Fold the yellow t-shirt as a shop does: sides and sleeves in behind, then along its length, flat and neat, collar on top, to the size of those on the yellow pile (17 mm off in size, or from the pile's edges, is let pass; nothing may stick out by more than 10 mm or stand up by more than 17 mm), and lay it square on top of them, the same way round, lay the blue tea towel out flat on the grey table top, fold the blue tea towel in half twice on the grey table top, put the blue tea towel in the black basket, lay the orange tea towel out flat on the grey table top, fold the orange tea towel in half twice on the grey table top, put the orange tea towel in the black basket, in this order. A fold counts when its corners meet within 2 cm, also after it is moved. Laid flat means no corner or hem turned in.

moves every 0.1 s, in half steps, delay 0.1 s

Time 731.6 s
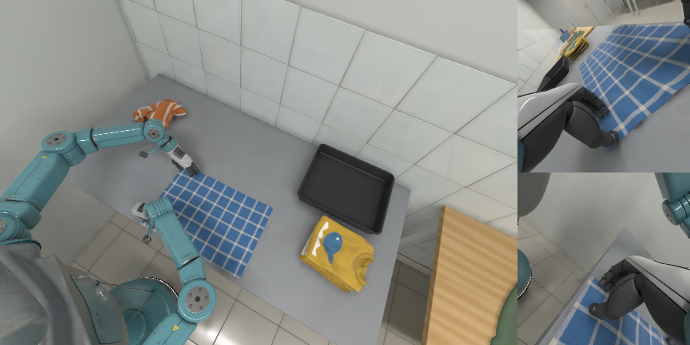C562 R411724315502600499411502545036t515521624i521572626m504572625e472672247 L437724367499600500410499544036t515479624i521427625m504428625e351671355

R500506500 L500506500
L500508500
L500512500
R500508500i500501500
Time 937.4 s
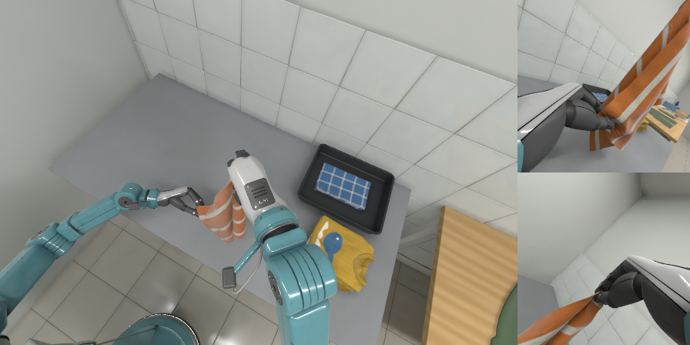C562 R495597302478574564471433568000t514541625i519552626m504547625e522634213 L463684310576533444437515424000t516458626i521447626m505451626e351698287

R517508496500516500500 L472482524519492507500
R519510497500516500500 L474482526517492509500
R518512499498514502500 L476480527517492509500
R518514499496514501500 L474478526517490511500
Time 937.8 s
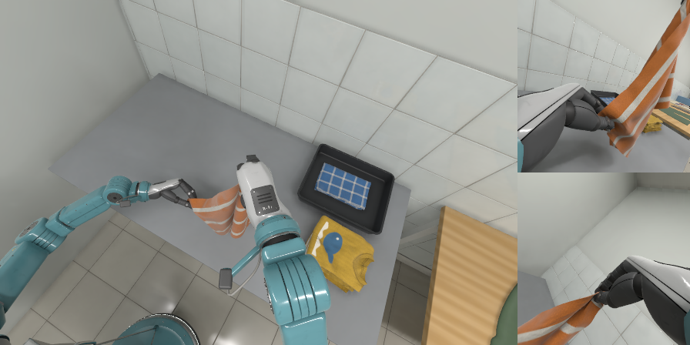C562 R499599301485574565479433571000t514541625i519552626m504547625e525635209 L457681316577544454440522423000t516458626i521447626m505451626e346694290

R516514498496514501500 L474478526517490511500
R516514500498514502500 L474478524517490511500
R518518503498514502500 L474478526519490511500
R516518502496514499500 L476478525519490511500
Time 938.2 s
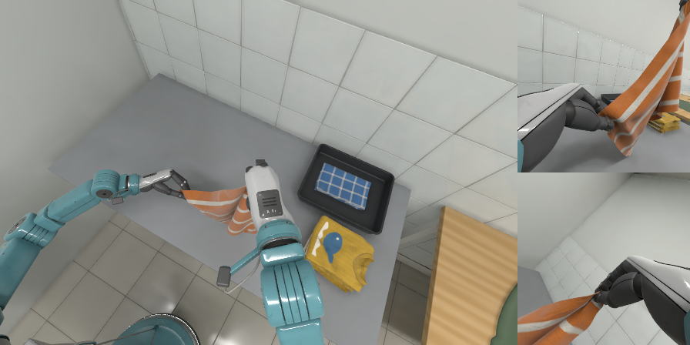C562 R503602301491576565488435575000t514541625i519552626m504546625e526636207 L452676322576555465444528422000t516458626i521447626m505451626e342688292

R516518500496514499500 L478476525517490511500
R514518500498512502500 L478476523515490510500
R510514501 L486484514511494508500
R504504503500502500500
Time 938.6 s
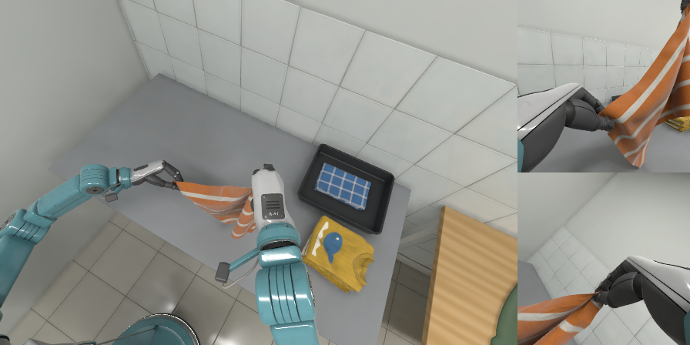C562 R506606301497577564495436577000t515541625i519552626m504546625e528637206 L447672328573564478448533421000t516458626i521447626m505451626e339683293

hold
R498498500
hold
hold
